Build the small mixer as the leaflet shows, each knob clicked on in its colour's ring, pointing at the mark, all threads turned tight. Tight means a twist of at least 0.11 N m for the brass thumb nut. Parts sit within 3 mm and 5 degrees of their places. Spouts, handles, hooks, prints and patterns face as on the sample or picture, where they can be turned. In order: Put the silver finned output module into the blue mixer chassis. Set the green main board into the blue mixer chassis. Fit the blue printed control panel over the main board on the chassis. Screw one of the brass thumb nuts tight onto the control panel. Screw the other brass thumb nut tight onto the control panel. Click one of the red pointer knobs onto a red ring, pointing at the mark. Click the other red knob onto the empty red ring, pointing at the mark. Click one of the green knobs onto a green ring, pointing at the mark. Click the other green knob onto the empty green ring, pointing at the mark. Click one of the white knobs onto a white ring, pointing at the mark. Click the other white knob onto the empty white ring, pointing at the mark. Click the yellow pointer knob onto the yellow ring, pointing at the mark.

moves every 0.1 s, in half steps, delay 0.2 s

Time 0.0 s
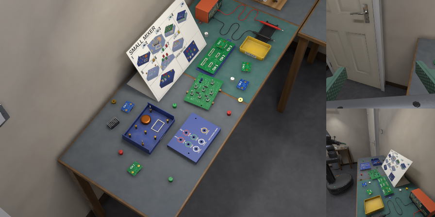C557 R511836342406529519519497598110e558746271

hold
B501498500
B503493499
R499500502 B506486498
B509479497
B511473497
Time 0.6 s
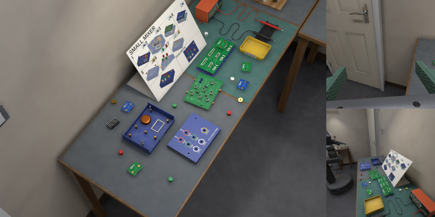C557 R511836344406529520520497598110e558746272

B514467496
B516461495
B518455494
B520450494
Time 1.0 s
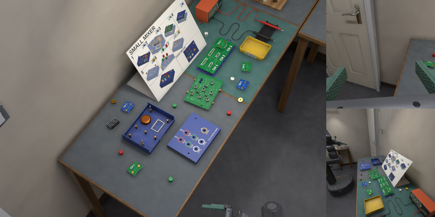C557 R513836358407529521521497598110e559746284

B523446494
B524443493
B525440492
B526437492
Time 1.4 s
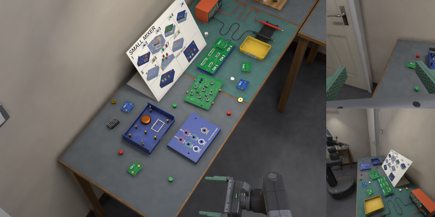C557 R517836384407529522523497597110e561746308

B527435492
B527434492
B527435492
B527435492
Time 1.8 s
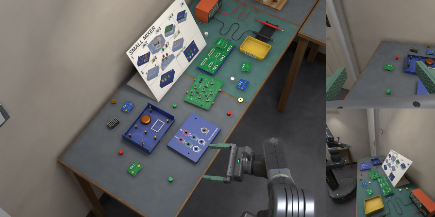C557 R523836416408529525525497597110e565746338

B526436492
B525438493
B525441493
B524444493
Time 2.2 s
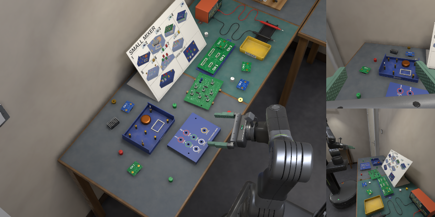C557 R529836448408529527527497596110e569746369

B521448493
B519453494
B517458495
B515464496
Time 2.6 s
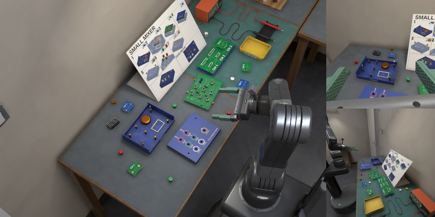C557 R535836475409529529529498596110e574746396

B513470496
B511476497
B508482498
B504489499
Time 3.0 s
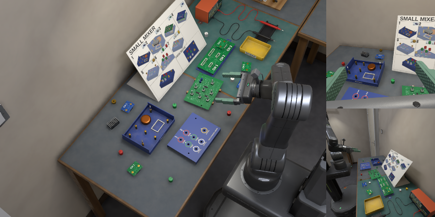C557 R539836492409529530531497595110e577746413

B501495499
hold
hold
hold
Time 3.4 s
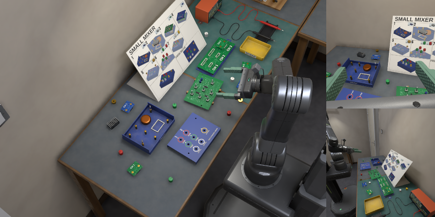C557 R540836496409529530531497595110e578746419

hold
E502500
E519503
E548509
E580515
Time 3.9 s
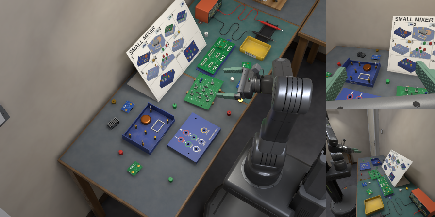C557 R540836496409529530531497595110e578746419

E602519
E607520
E591517
E559511
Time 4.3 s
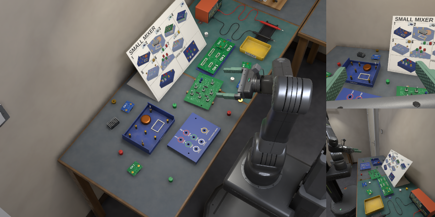C557 R540836496409529530531497595110e578746419

hold
hold
hold
hold
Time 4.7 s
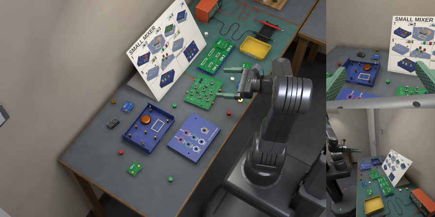C557 R540836496409529530531497595110e578746419

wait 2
R492498509500490500460
R483496521497474500460
R470500539493454498460
R456506550492436496500
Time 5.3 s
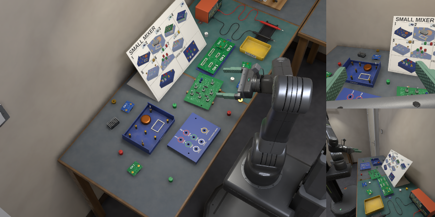C557 R539835496408529528528497596110e579746421

R442522556489426493500
R434538552491426492463
R426550538494438489500
R420552522500452490500
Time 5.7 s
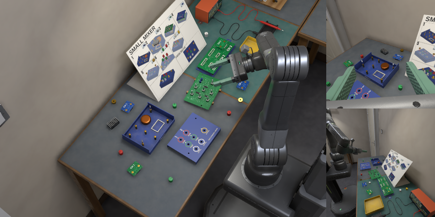C557 R531837506407533484484503599070e580748453

R420542499507474492500
R422534482513494494500
R416532474516502495500
R407538479517500492500
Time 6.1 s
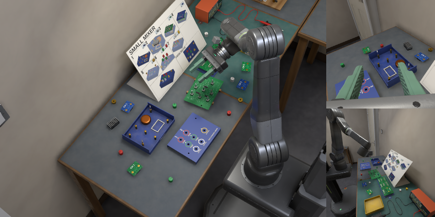C557 R513848512422539451449507586054e568757476

R404544484513492490500
R403546487510488490500
R403546487509488488500
R402544485509490488500
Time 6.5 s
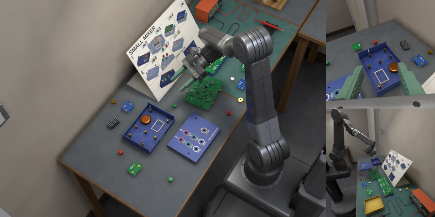C557 R493857508426548453447501585054e558758476

R404544484508490491500
R404546484508490491500
R405546486508492491500
R406546484508492491500
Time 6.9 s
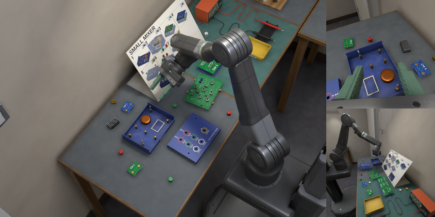C557 R471867505435557450439501579054e542765479

R405544486509492493500
R402542485509492493500
R403542487508492491500
R406544487509494493500
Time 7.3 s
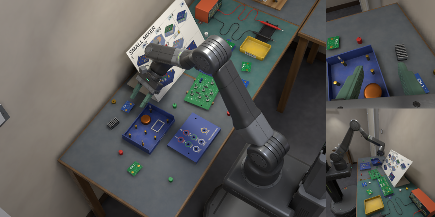C557 R453876502442564449434501575054e527774480

R422552485508496494500
R443560479505498496500
R466550483
R487532490503500500500
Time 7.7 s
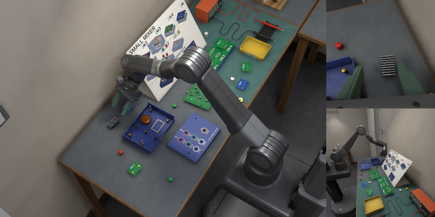C557 R430888499450571450430501571054e511786478

R499514496
hold
hold
hold
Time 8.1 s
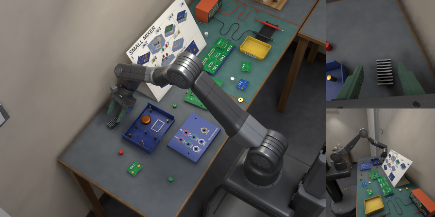C557 R425896496451572451429500571054e506792478

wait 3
R504496499
hold
R502498499
hold
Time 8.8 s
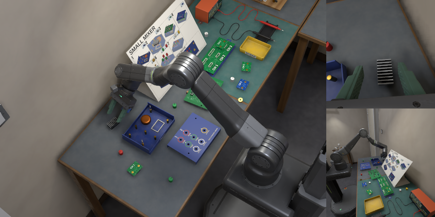C557 R425896496451572451429500571054e506791478

R500500500
R496510501
R492522499498502501500
R488532494
R488538491
R488534491
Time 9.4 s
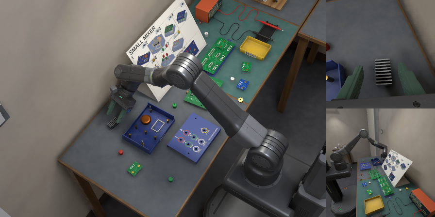C557 R424899497450572451430500571054e505793479

R491526492
R496512495
hold
hold
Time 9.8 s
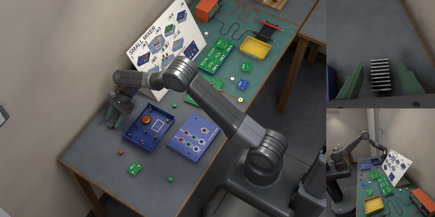C557 R421906495450571451430500571054e502799479

R502498499500500500460
R502498499500500500460
R502498499500500500460
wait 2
R502498499500500500467
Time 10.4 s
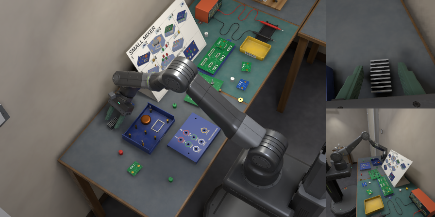C557 R421907495450572451430500571044e501799479

hold
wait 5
R503486500
R503468500
R507442499
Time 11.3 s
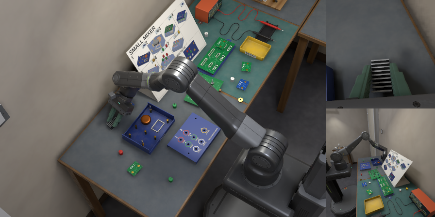C557 R421907495450572451430500571029e501799479

R515424496501498502500
R539426495500494500500
R568444492500492500500
R591470492500488500500
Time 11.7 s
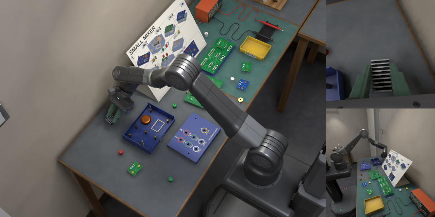C557 R422896495450572451430500571029e506792477

R605488488500486500500
R611498489499486498500
R613500488499484498500
R611502489500484500500
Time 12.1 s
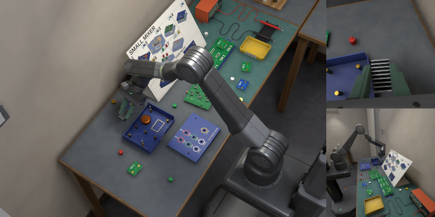C557 R441888493454572447424499565029e516781476

R605508488500486500500
R584526490500490500500
R556542494499492498500
R528542496
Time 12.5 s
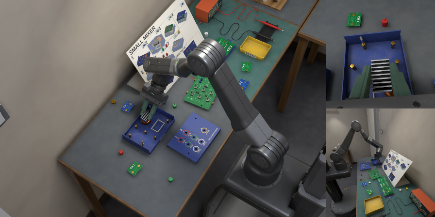C557 R464889491460571443418499557029e525774478

R509534498
R502516499
R502504499
hold
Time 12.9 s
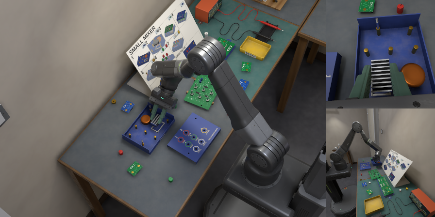C557 R472897490462571441416500554029e524777482

hold
R502508499
R503516498503502500500
R503522495
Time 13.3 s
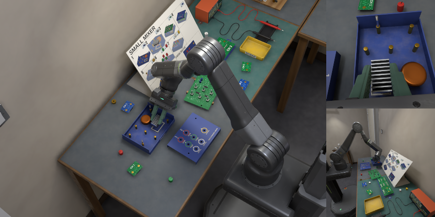C557 R472898490462571441416500554029e524778482

R503520495500502500500
R503518498
R502512499
R502506499
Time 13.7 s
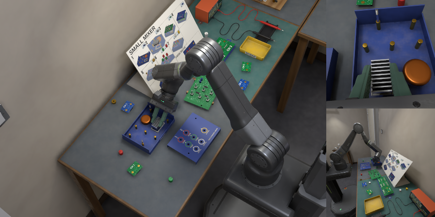C557 R472903489462572442417500555029e522780483

hold
hold
hold
R502500499
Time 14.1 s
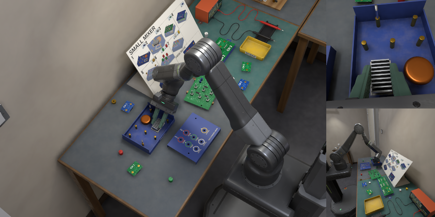C557 R472905489462572442417500555029e522781484

R502504499500500500510
hold
hold
hold
hold
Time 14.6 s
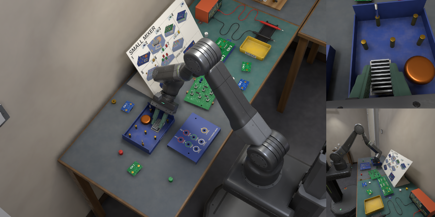C557 R472905489461572442417500555030e521782485

hold
R502496499
R503484500
R507468505
R511446511503498500500
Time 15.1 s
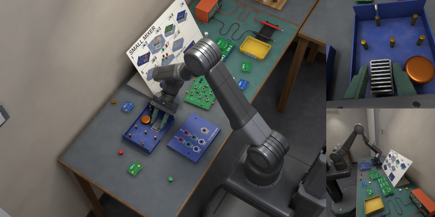C557 R472905489462572442417500555039e522781485

R515434516506494501489
R520442515513484500500
R522460516519474498500
R526478517526466497500
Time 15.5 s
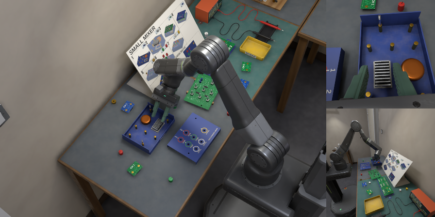C557 R475893492463574443415498552039e527775481

R530490519533458497500
R539496520538444493500
R544500524541434491500
R545500528540428489500
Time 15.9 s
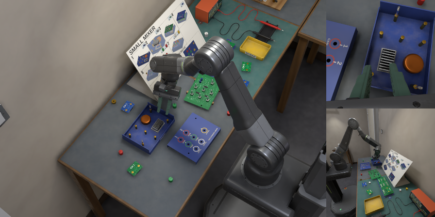C557 R481889497481586452403492525028e530770475

R547498527537426486500
R545498528532424482500
R546496530530422479500
R546496530526422475500
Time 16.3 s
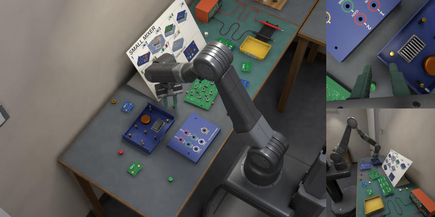C557 R491889503509597476405501469028e529767468

R545496528522422473500
R543496529517424469500
R543494529514424466500
R541492529512424463500
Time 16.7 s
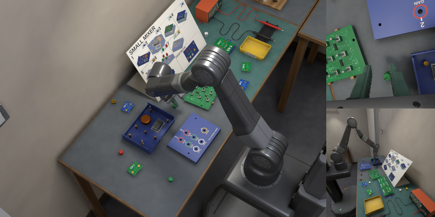C557 R501888510533594506440526424028e527766462

R539490528508426461500
R539490530503428459500
R539490530502428458500
R538490529498430456500
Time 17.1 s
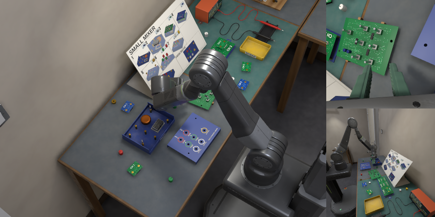C557 R509886516546581536500540408028e524766459

R535492526495432455500
R534496527495438458500
R533498525495446461500
R527502522494456467500
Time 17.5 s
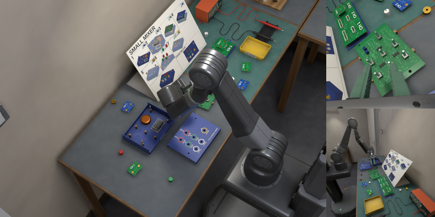C557 R517885522546567559558528423028e524766460

R524508521496464472500
R525520526496470475500
R527532527494474479500
R519534524496484488500
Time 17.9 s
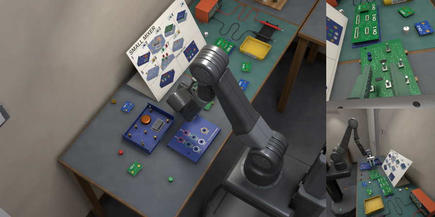C557 R523886528540559570584508446028e525768465

R511528514
R505514506
hold
hold
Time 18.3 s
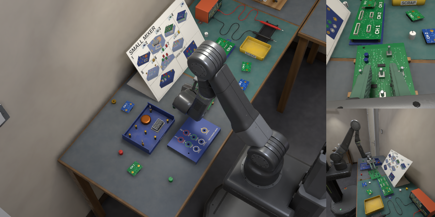C557 R526893532538557573589500454028e524773474

hold
hold
R502512503
R505526509
R508536514501502502500
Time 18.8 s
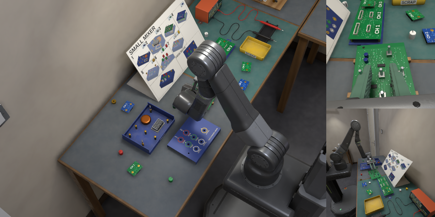C557 R526893532538557573589500454028e524773474

R511540514
R511536514
R507528512
R505514506
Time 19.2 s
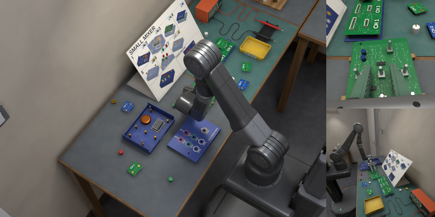C557 R528902536538557573588501453028e521779481

hold
hold
R500498497500500500472
hold
hold
